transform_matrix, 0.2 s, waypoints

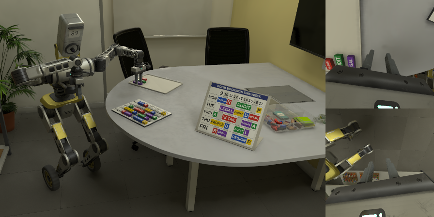R 329 -98 172, 0 0 -100, 97 -25 0, 35. L 173 477 76, 0 0 -100, 14 -99 0, 33. Base. Camera 1829 -867 896, -64 63 -44, 68 73 4
right matrix: 0.246 0.969 0.001 0.329 0.969 -0.246 0.003 -0.098 0.003 0.001 -1.000 0.172; gripper: 0.035
left matrix: 0.990 0.142 0.005 0.173 0.142 -0.990 -0.003 0.477 0.004 0.004 -1.000 0.076; gripper: 0.033
base: 0.000 0.000 0.000

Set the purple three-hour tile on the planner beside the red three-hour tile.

right matrix: 0.245 0.969 0.002 0.329 0.969 -0.245 0.002 -0.098 0.003 0.002 -1.000 0.172
left matrix: 0.989 0.149 -0.001 0.133 0.149 -0.989 0.002 0.523 -0.001 -0.002 -1.000 0.076
